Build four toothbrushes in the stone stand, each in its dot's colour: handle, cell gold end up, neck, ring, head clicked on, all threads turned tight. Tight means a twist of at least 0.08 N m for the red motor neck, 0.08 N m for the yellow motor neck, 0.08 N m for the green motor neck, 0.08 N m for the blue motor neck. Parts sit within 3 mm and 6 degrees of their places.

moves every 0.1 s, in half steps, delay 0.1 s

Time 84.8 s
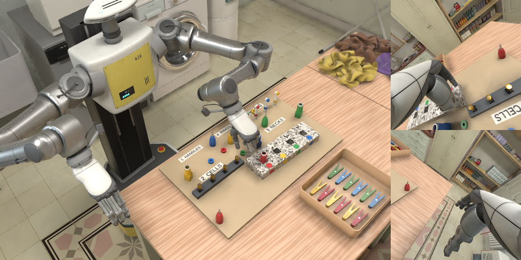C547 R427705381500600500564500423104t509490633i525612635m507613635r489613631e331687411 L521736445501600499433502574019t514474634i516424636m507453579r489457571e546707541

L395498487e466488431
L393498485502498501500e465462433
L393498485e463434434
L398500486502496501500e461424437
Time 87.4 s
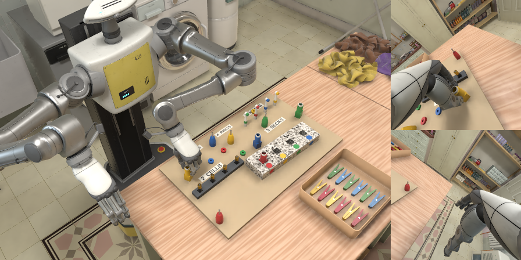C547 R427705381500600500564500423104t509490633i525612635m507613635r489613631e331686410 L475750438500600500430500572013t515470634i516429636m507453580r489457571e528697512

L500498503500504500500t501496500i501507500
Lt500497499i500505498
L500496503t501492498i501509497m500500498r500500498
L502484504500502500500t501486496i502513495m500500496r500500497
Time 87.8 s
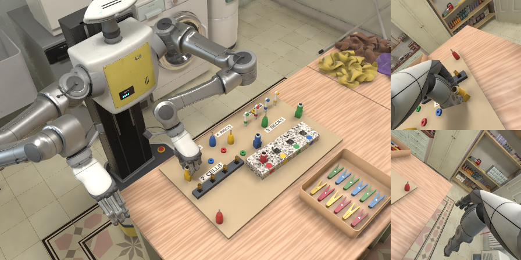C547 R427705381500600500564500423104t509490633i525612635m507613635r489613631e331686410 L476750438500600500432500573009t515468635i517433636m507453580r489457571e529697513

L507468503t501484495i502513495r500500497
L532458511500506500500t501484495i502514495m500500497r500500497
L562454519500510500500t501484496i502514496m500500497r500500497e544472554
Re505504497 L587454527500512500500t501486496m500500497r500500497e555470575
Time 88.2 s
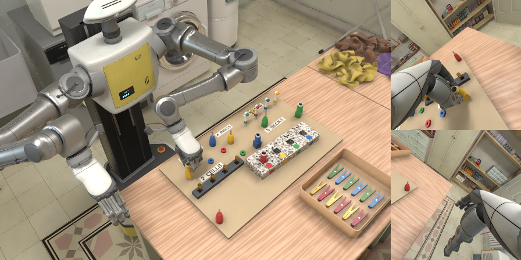C547 R427705381501600500564500423104t509490633i525612635m507613635r489613631e331686410 L478745439500600500434500575008t516467634i517434635m507453576r489457568e531694515

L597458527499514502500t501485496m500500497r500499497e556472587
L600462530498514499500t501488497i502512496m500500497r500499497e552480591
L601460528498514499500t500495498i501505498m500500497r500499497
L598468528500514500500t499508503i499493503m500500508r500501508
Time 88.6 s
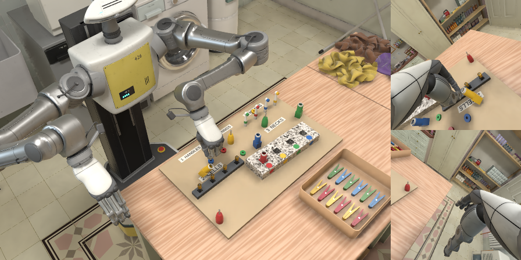C547 R427705381501600500564500423104t509490633i525612635m507613635r489613631e331687410 L497736444500600499441501581000t518457632i518444633m507453573r489456564e542688532

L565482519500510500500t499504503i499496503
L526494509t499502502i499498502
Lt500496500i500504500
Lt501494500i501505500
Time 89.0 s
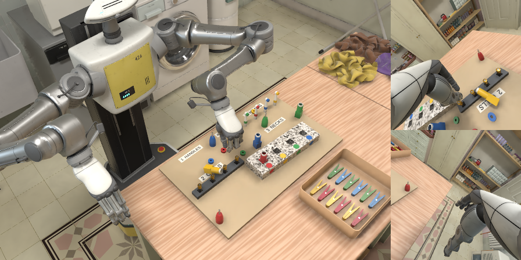C547 R427705381500600500564500423104t509490633i525612635m507613635r489613631e331687410 L511732447500600499447501585000t517461634i517440636m507453580r489457571e547687544

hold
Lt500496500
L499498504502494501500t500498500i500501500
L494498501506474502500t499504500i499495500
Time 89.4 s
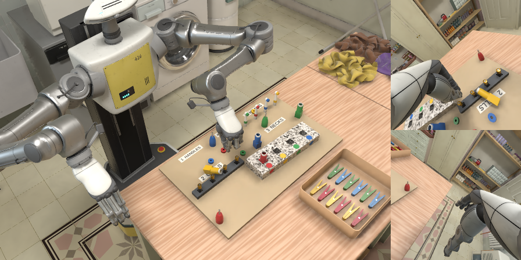C547 R427705381500600500564500423104t509490633i525612635m507613635r489613631e331687410 L511732447501600499447501585000t517457635i518443636m507453580r489457572e547687544

L488500498513450503500t498512499i498487500
L483506499518430507500t497515499i498482499
L482512500521420509500e453474418
L483516502520416514500e447440429
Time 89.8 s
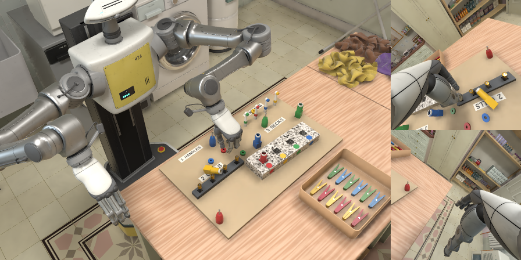C547 R427705381500600500564500423104t509490633i525612635m507613635r489613631e331687410 L509733447496600507424493564008t516467634i517433636m507453581r489457572e543685534

L483520502519414515500e441420436
L485522503515412517500t500501500e448440447
L486524504510414519500e457462457
L488528506508416522500e476490473
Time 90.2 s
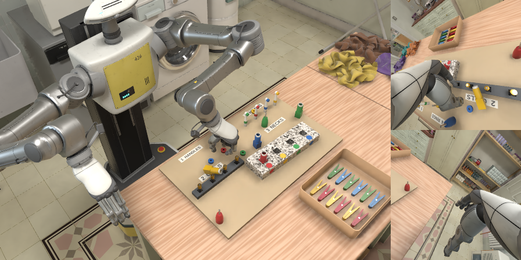C547 R427705381500600500564500423104t509490633i525612635m507613635r489613631e331687410 L505738447478597512403477507018t515473634i516425635m507452581r489457572e532673522

L487530507504416524500e491514482
L485534509499418523500
L485534509498426519500
L488532508497442516500
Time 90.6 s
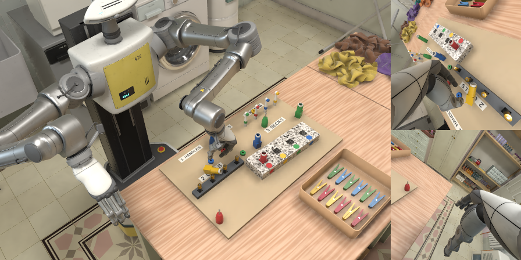C547 R427705381500600500564500423104t509490633i525612635m507613635r489613631e331687410 L501744447460592495421463451018t515473634i516425635m507452581r489457572e530673519

L491526508497460510500
L496514505498480506500
hold
L500498503
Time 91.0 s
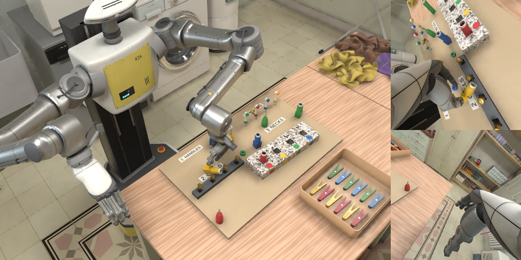C547 R427705381500600500564500423104t509490633i525612635m507613635r489613631e331687410 L499750447456588480444456430018t515473634i516425635m507452581r489457572e533677521

hold
L500500503500502500500
L501506498502504501500
L503512493
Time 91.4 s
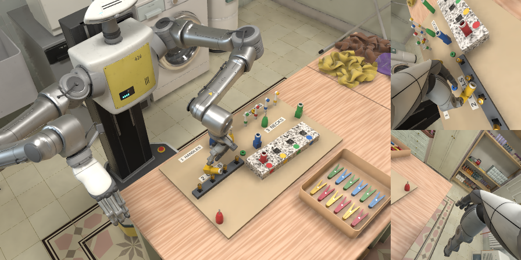C547 R427705381500600500564500423104t509490633i525612635m507613635r489613631e331687410 L499750447456588481443456430018t515473634i516425635m507452581r489457572e533677521

L504520488500502503500
L503524487
L500522487
L500518490
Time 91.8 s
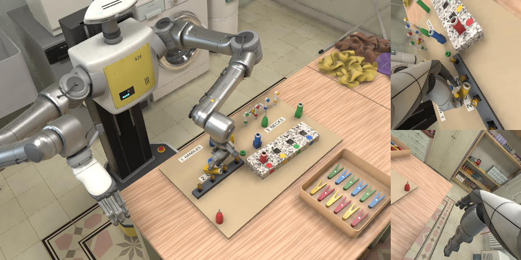C547 R427705381500600500564500423104t509490633i525612635m507613635r489613631e331687410 L499754444454587482443456431018t515473634i516425635m507452581r489457572e532681519

L501512493
L501508496
hold
hold
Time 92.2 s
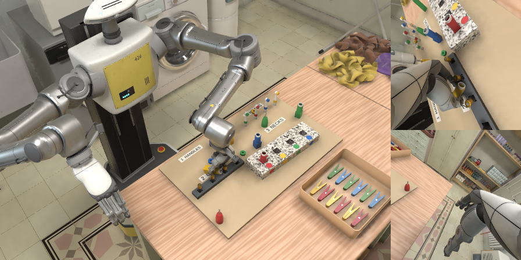C547 R427705381500600500564500423104t509490633i525612635m507613635r489613631e331687410 L500757442454587482443456431018t515473634i516425635m507452581r489457572e531683517

hold
L499498502t500498500i500501500
L498500499t501495500i500504500
hold
Lt501496500i500504500
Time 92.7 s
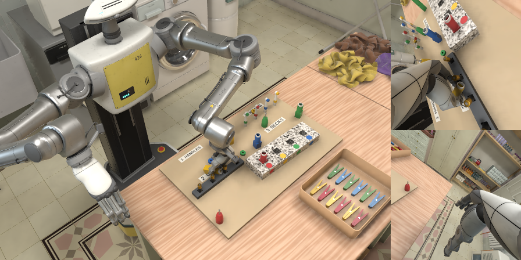C547 R427705381500600500564500423104t509490633i525612635m507613635r489613631e331687410 L499757442454587482443456431014t515470634i516427635m507453580r489457572e531683516

Lt500497500i500504500
Lt500497500i500504500
Lt500497500i500504500
Li500502499
Lt500493498i501507498m500500497r500500498
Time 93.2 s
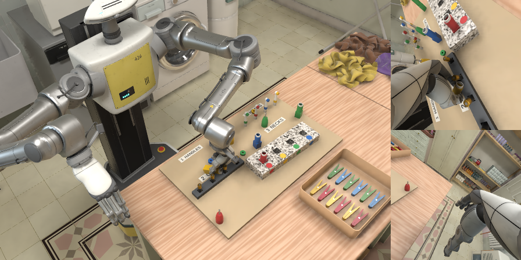C547 R427705381500600500564500423104t509490633i525612635m507613635r489613631e331687410 L499757442454587482443456431009t516467634i516431636m507453580r489457572e531683516

Lt501488496i502511496r500500497
Lt501488496i502511497m500500496r500500497
L499492504t501488497i502512497m500500497r500500497
L497482503t501488497m500500497r500500497
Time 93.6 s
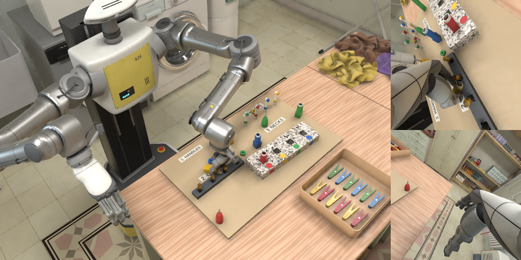C547 R427705381500600500564500423104t509490633i525612635m507613635r489613631e331687410 L499757442454587482443456431006t516465634i517433635m507452577r489457569e531683516

L497472503t501488496i502513496m500500497r500500497
L500460503t501487496m500500497r500499497
L505444504500506497500t501487496m500500497r500499497
L511432506498512493500t501487496i501513496m500500497r500499497
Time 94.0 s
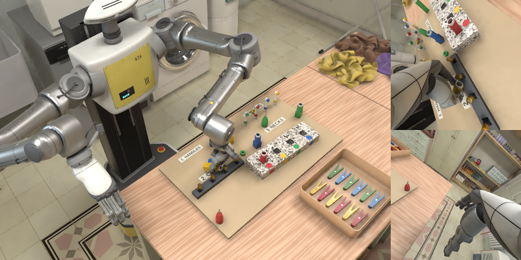C547 R427705381500600500564500423104t509490633i525612635m507613635r489613631e331687410 L499752442455587482443456431006t516465634i517433635m507452573r489456565e531681517

L527442511493530484500t501486496m500500497r500499497
L544458515486548476500t501486496i502514496m500500497
L558472521479560472500t501485495i502515495m500499497r500499498e528472551
L566476523473566470500t501485495r500498499
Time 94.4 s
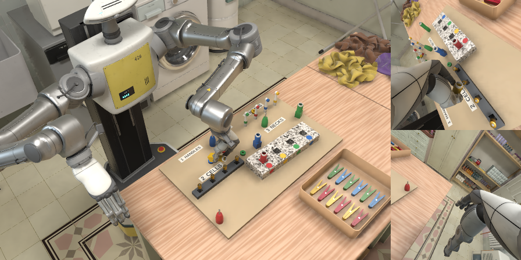C547 R427705381501600500564500423104t509490633i525612635m507613635r489613631e331687410 L505741443461591486426460446006t516465634i517433635m507452570r489455561e532673521

L567478526467568473500t501485495
L568478527464570478500t501485495
L569480526461570484500t501485495
L571480527459570490500t501485495
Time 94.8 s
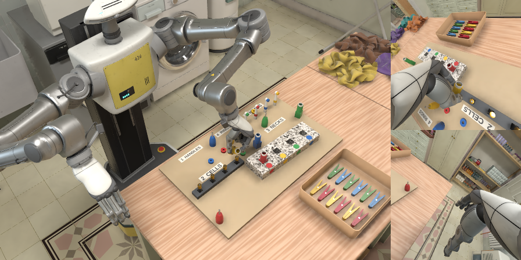C547 R427705381501600500564500423104t509490633i525612635m507613635r489613631e331687410 L519737448471594482405470497006t516465634i517433635m507451568r489453560e542671539

L571480527457568496500t501485495e546540640
L574482527456570503500t501485495i503516495e533540637
L575484525458570510500t501485495e519536619
L578488525460568514500t501485495
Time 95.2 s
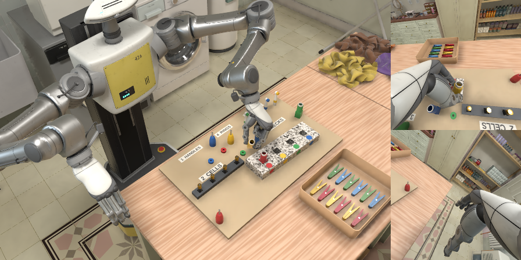C547 R427705381501600500564500423104t509490633i525612635m507613635r489613631e331687410 L533733452463589473416480551006t516465634i517433635m507451568r489453560e551678567

L573500521463562517500t501485495
L570514516466556519500t501485495e510578519
L567528513471554523500t501485495e514634483
L565540515476556527500t502485495
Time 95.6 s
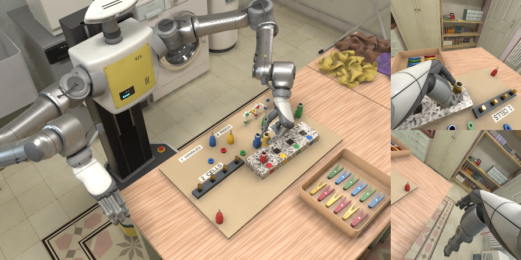C547 R427705381501600500564500423104t509490633i525612635m507613635r489613631e331687410 L547732456442577474450491586006t516465634i517433635m507451568r489453560e553687580

L555544514479552526500t502485495
L536534509482540519500t502485495
L518526507491522511500t502485495
L503514505497510503500t502485495
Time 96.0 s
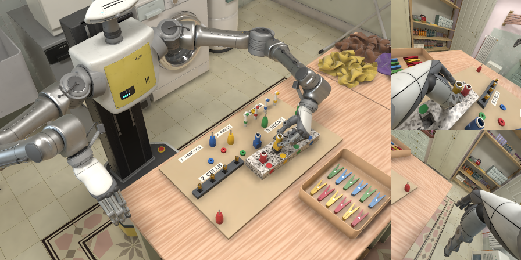C547 R428705381500600500564500423104t509490633i525612635m507613635r489613631e331687410 L558740459422562487483499599006t516465634i517433635m507451568r489453560e553710568

L499506504t502485495
Lt502485495
hold
hold
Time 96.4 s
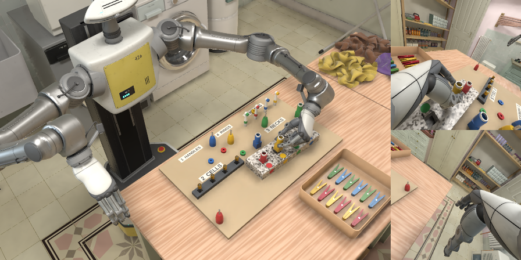C547 R427705381500600500564500423104t509490633i525612635m507613635r489613631e331687411 L559742459421560490487500599006t516465634i517433635m507451568r489453560e552712565

L499498502
hold
L497498500
hold
hold
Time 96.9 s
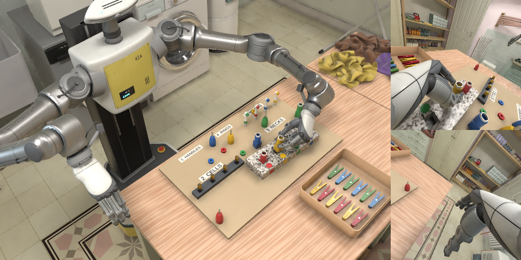C547 R427705381500600500564500423104t509490633i525612635m507613635r489613631e331687411 L559742459421561490487500599006t516465634i517433635m507451568r489453560e552712565

hold
L498500506498494499500
L495502509498484496500
L493504512498480493500
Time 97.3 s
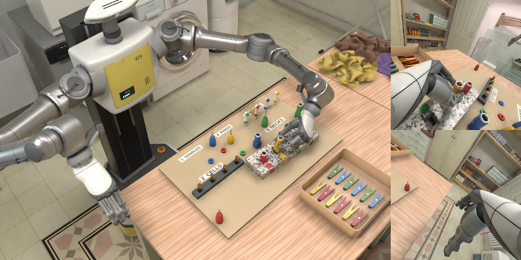C547 R427705381500600500564500423104t509490633i525612635m507613635r489613631e331687411 L559742459421561489486500599006t516465634i517433635m507451568r489453560e552712566

L494504508
L497508503
L500510500
L499510502
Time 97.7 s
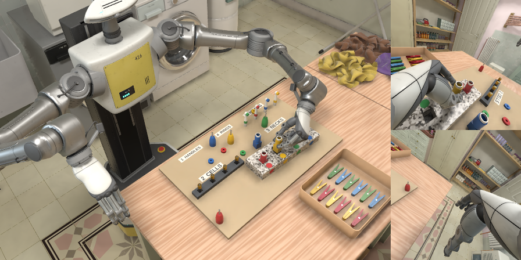C547 R427705381500600500564500423104t509490633i525612635m507613635r489613631e331687411 L558744460425563481477502597006t516465634i517433635m507451568r489453560e553712573

L497510503
L497508503
L499508502
L500510503
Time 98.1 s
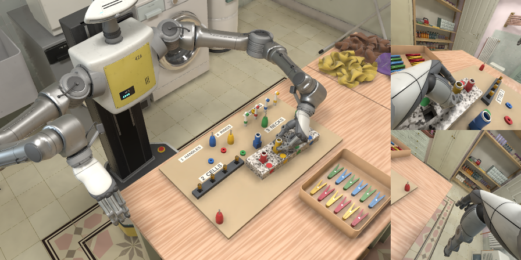C547 R427705381500600500564500423104t509490633i525612635m507613635r489613631e331687410 L558746460425563481477502597006t516465634i518433635m507451568r489453560e553713573

L500510503
L500510503
L499510502
L500510503
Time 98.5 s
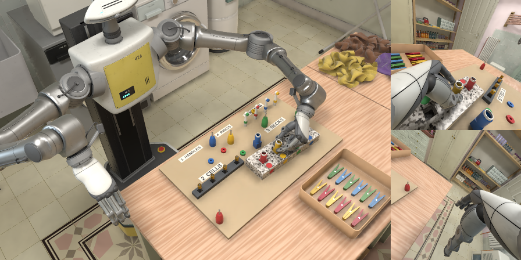C547 R427705381500600500564500423104t509490633i525612635m507613635r489613631e331687410 L558749459425563481477502597006t516465634i518433635m507451568r489453560e552715572

L500510503
L499508504
hold
hold
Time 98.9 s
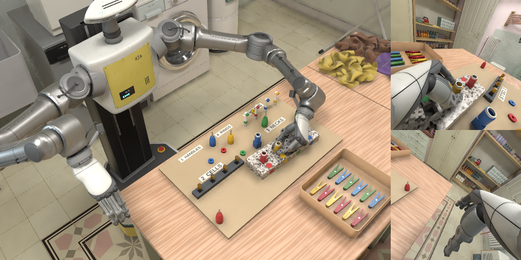C547 R427705381500600500564500423104t509490633i525612635m507613635r489613631e331687410 L558751460425563481477502597006t516464633i518433635m507451568r489453560e552716572

L500498503500498500500t502488497i501513496
Lt501496499i500505499
L500498503500498500500t500501500i501500500
L500500503500498500500i500499500
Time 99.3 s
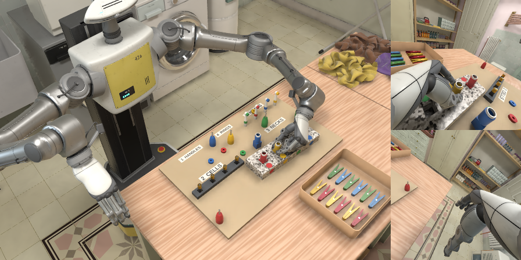C547 R427705381500600500564500423104t509490633i525612635m507613635r489613631e331687410 L558751459425563481477502597007t516465634i517432636m507451568r489453560e552716573

L497500503500496500500
L497498503t500501500i500499500
L500496503500498500500t499502500i500498500e500494500
L500492503500498500500t499507500i500494500m500501503r500501503e501490498
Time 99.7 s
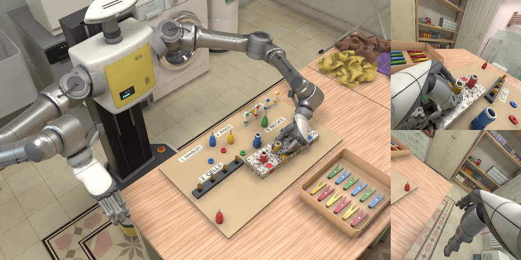C547 R427705381500600500564500423104t509490633i525612635m507613635r489613631e331687410 L558751460425563479475502597009t516466634i517430636m507451568r489453560e552716574

L499480502t499508500i499493499m500501506r500501505
L497462503m500500506r500501506
L501438508500498497500i499498500m499500507r500501505
L506424518501496493500m499500506r500502505
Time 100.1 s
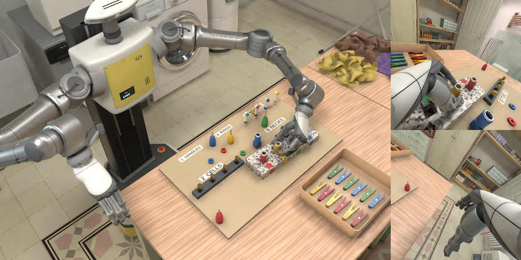C547 R427705381500600500564500423104t509490633i525612635m507613635r489613631e331687410 L558748460425563479474502597020t515474634i517423635m507452573r489454565e553713575

L518434538505490484500m500500502r500502504
L530460558510484475500m500500502e502438564
L534480569511482470500m500500502e497442570
L536492570512482469500e491446568
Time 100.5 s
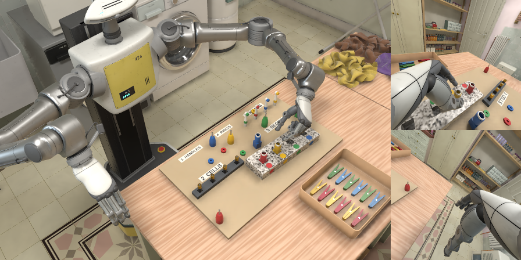C547 R427705381500600500564500423104t509490633i525612635m507613635r489613631e331687410 L562736466434572476467501594021t514475634i516423636m507452578r489456571e554702584

L537496569512480469500m500500502
L535496567514480470500
L533494568516482471500
L533496568517482473500
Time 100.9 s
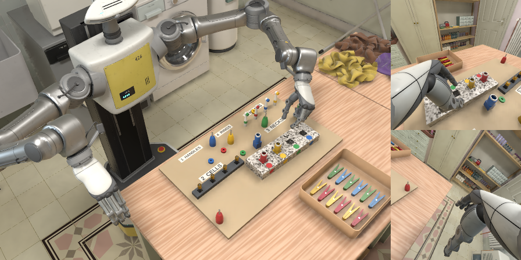C547 R427705381500600500564500423104t509490633i525612635m507613635r489613631e331687410 L571735480455586476454501589021t514475634i516423636m507453580r489457571e551691599

L534498566518480471500
L535498565520480472500
L535498565520482472500
L535500565521482474500
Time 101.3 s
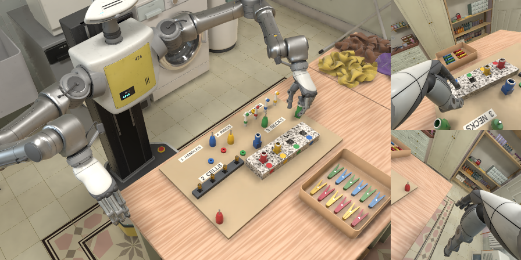C547 R427705381500600500564500423104t509490633i525612635m507613635r489613631e331687410 L579735494477596483443501582021t514475634i516423636m507453580r489457571e547685609

L534508563522482476500
L532514559520482478500
L523522545515488484500
L513524526509494489500
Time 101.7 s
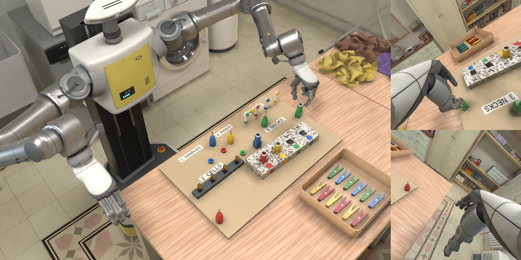C547 R427705381500600500564500423104t509490633i525612635m507613635r489613631e331687410 L587737508495600495432500574021t514475634i516423636m507453580r489457571e545683615

L506518512
L500506503501498498500
L499498502
hold
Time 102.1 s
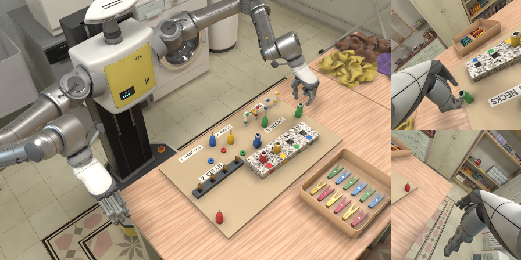C547 R427705381500600500564500423104t509490633i525612635m507613635r489613631e331687410 L589741511500600499430500571021t514475634i516423636m507453580r489457571e545684616

L499500502
L497510500
L497520500
L499532502
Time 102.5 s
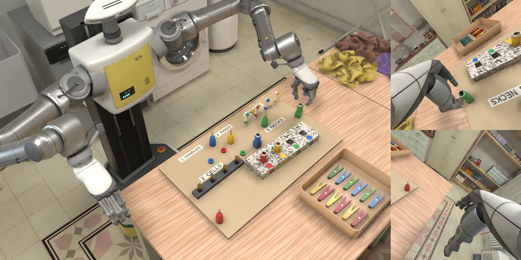C547 R427705381500600500564500423104t509490633i525612635m507613635r489613631e331687410 L589742511500600499430500571021t514475634i516423636m507453580r489457571e545684615

L499538502e505512494
L499534502e505506491
L499522502e504510495
L499510502500500500500e503506497
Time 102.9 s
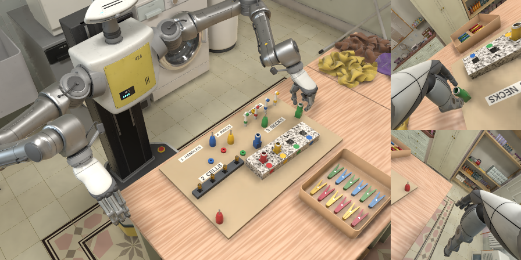C547 R427705381500600500564500423104t509490633i525612635m507613635r489613631e331687410 L589749511500600500430500571021t514475634i516423636m507453580r489457571e545686615

Le503506497
hold
hold
L497498500500502500500i500502500
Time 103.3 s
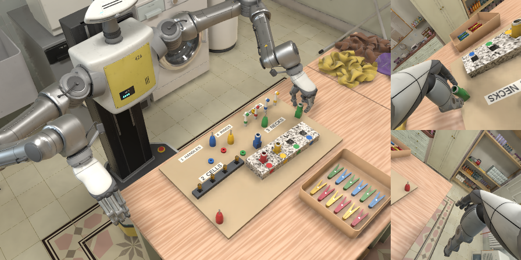C547 R427705381500600500564500423104t509490633i525612635m507613635r489613631e331687410 L589750511500600500430500571021t514475634i516423636m507453580r489457571e545687615

L498498499t501497501i500505500
L500498500500502500500i500505500
L499498502500502500500t501496500i500506500
Lt501495500i500506500
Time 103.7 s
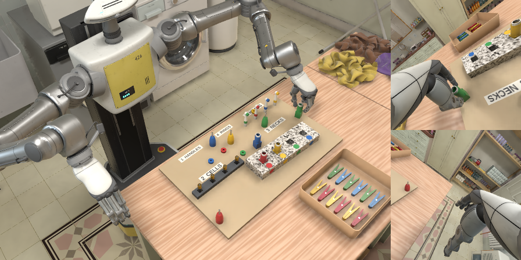C547 R427705381500600500564500423104t509490633i525612635m507613635r489613631e331687410 L589750511500600500431500572017t515473634i516426636m507453580r489457571e546687615

L499498502500502500500t501495500i500506500
L499498502500504500500i500506500
L499498502t500501500
L499498502500502500500t500495498i501506498m500500499
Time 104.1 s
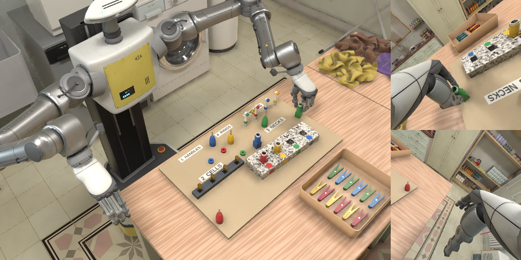C547 R427705381500600500564500423104t509490633i525612635m507613635r489613631e331687410 L589750511500600500432500573010t515469635i516432636m507453581r489457571e546687615

L499496502t501488497i502510496m500500496r500500497
L497482500500502500500t501483495i502513495
L495466493t501484496m500500497r500500497
L486452470498506499500t501485496m500500497r500500497
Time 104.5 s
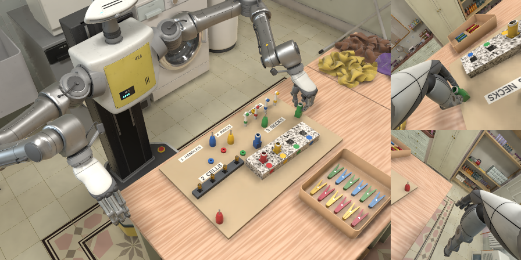C547 R427705381500600500564500423104t509490633i525612635m507613635r489613631e331687410 L589749511500600500433500574008t516468634i517434635m507452577r489456568e545687615

L473446442498512499500t501486496m500500497r500500497
L463452418498516499500t501486496m500500497r500499497
L459462405498518499500t501485496m500500497r500499497e524500426
L457474398498518499500t501486496m500500497r500499497
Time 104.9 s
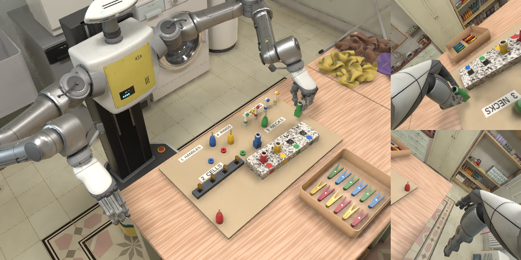C547 R427705381500600500564500423104t509490633i525612635m507613635r489613631e331687410 L585739500500600499439501579008t516468634i517434635m507452574r489456565e548686608

L455482397498518499500t501486496m500500497r500499497
L456490402498518499500t501486496m500500497
L461496414498516499500t501485496m500500497r500499498
L471508440497512500500t501485496m500499497r500499499
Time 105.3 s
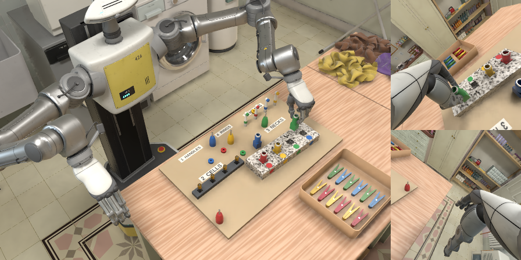C547 R427705381500600500564500423104t509490633i525612635m507613635r489613631e331687410 L576736479501600499449501586008t516468634i517434635m507452570r489455561e552687591

L484518466t501486496
L493518489498502499500t501486496
L498510499t501486496
Lt501486496
